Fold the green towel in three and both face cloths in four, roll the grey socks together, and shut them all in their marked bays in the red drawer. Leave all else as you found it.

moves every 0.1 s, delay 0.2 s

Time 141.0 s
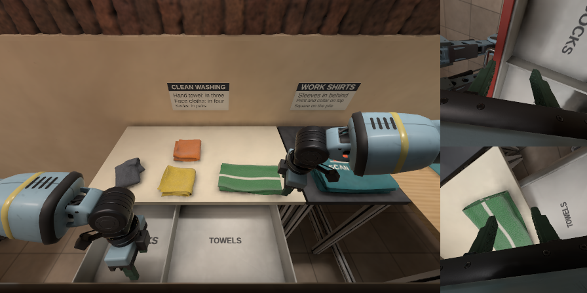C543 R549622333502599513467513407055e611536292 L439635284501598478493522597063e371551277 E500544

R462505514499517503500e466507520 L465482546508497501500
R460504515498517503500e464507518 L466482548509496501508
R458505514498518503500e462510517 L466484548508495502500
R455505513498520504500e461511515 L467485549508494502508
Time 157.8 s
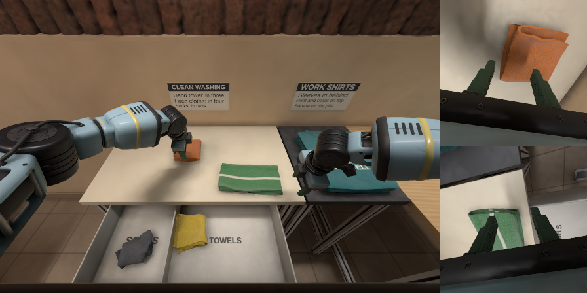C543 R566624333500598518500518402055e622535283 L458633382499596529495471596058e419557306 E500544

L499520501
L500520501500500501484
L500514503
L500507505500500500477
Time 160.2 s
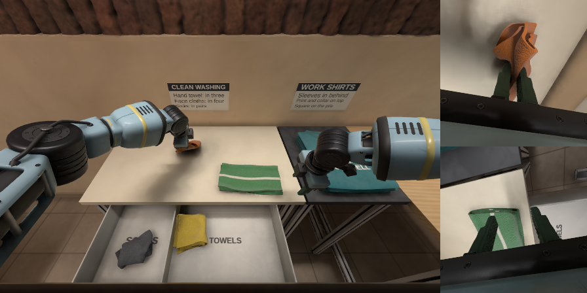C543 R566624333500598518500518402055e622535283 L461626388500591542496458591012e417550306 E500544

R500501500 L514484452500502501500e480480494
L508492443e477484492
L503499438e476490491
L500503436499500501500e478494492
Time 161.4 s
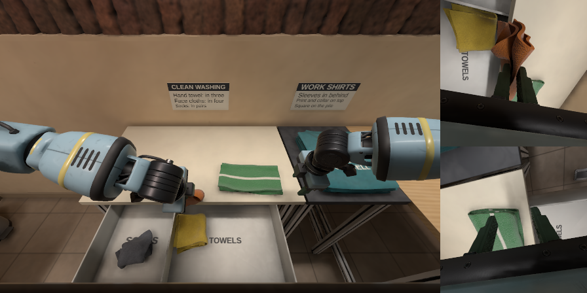C543 R566624333500598518500518402055e622535283 L470621316500592540499460592012e398545300 E500544

L500531465
L500515484498501500500
hold
L500500500
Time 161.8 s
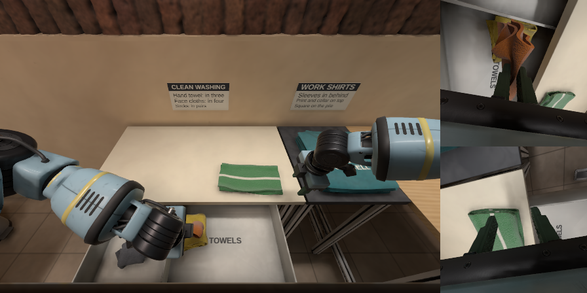C543 R566624333500598518500518402055e622535282 L470635299500594535499465594012e401556300 E500544

hold
hold
hold
hold
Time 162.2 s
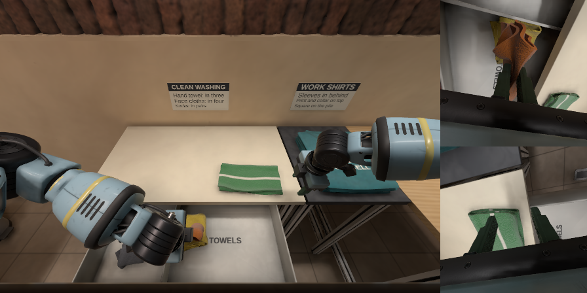C543 R566624333500598518500518402055e622535282 L470636299500594535499465594012e401556300 E500544

hold
hold
hold
hold
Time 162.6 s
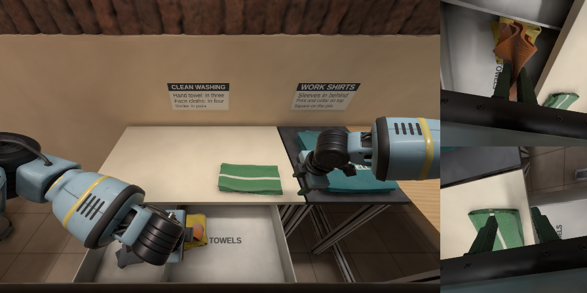C543 R566624333500598518500518402055e622535282 L470636299500594535499465594012e401556300 E500544

hold
hold
hold
hold
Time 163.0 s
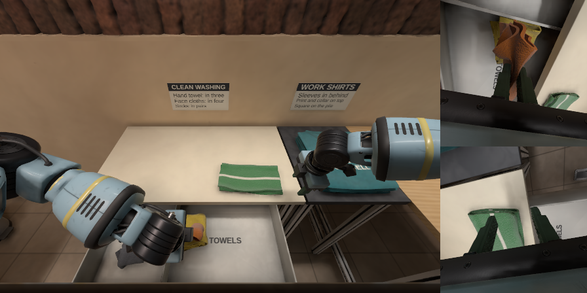C543 R566624333500598518500518402055e622535282 L470636299500594535499465594012e401556300 E500544

hold
hold
L502515507503501501500
L504529513505501501500
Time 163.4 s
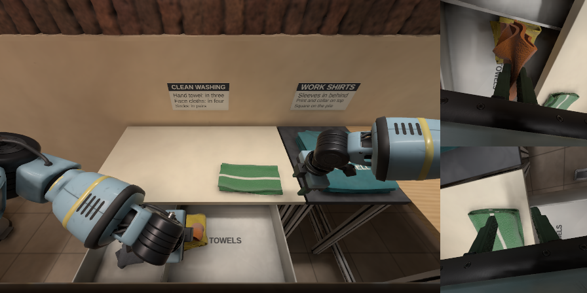C543 R566624333500598518500518402055e622535282 L470636299500594535499465594012e401556300 E500544

L505535514505501500500
L504533512505501500500e510521499
L502532503502501500500e509519498
L501530493497500500500e506517497
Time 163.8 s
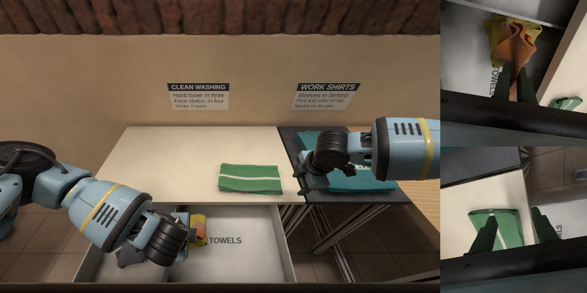C543 R566624333500598518500518402055e622535282 L471647303500592540500460592012e405565300 E500544

L500526481492500500500e504514496
L500522473487501500500e502511497
L500521470482501500500e500507498
L500521469478500500500e501506498
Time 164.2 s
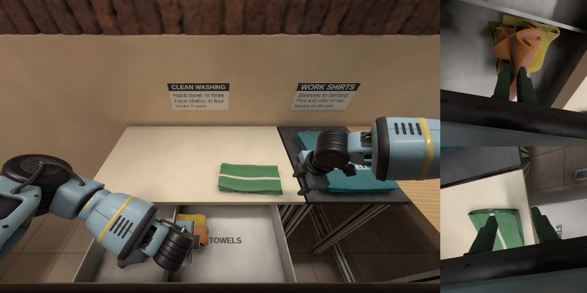C543 R566624333500598518500518402055e622535283 L472659300499593536500464593012e407570299 E500544

L500520473477500500500e502504498
L500521476477500500500e504506499
L499522481479500500500
L500519485482500500511
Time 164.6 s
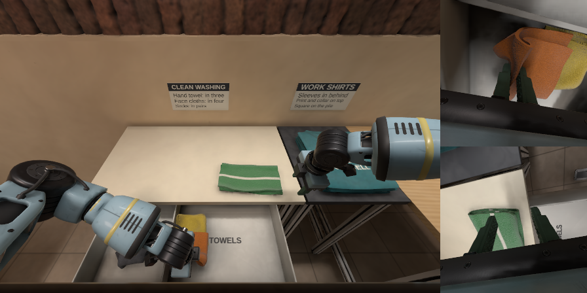C543 R566624333500598518500518402055e622535283 L472669287500600504501496600011e408574298 E500544

L500510490489499500500
L500504493495499500530
L499501495
L499501496
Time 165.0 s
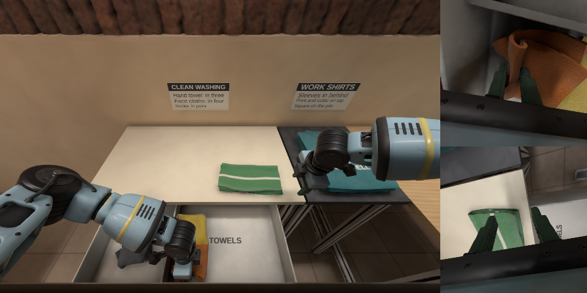C543 R566624333500598518500518402055e622535282 L472675281500599484500516599023e409576297 E500544

hold
hold
hold
L498485500502501501500
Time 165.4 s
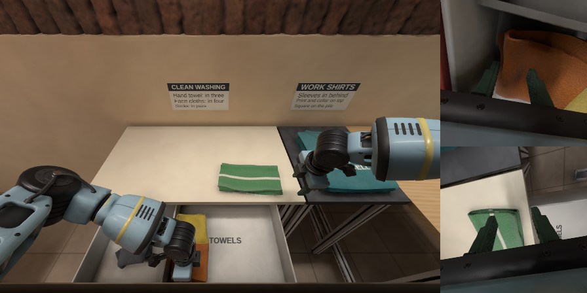C543 R566624333500598518500518402055e622535282 L472674280500599483500517599044e409576297 E500544

L498467501504501501500
L500458505505500500500e492472507
L502457508505500500500
L509457517506500500500
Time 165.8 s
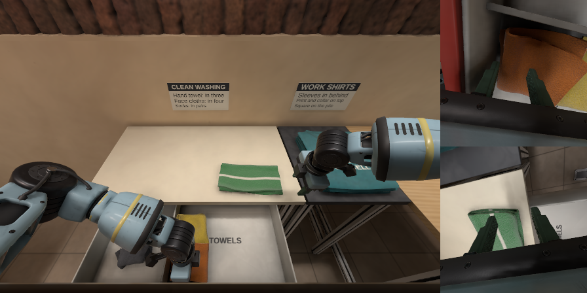C543 R566624333500598518500518402055e622535282 L472665280499599487501513599044e407569299 E500544

L516458526507500500500
L521460534508500500500
R499500500 L524463538508500500500
R496502501 L526467541507501500500e521475510
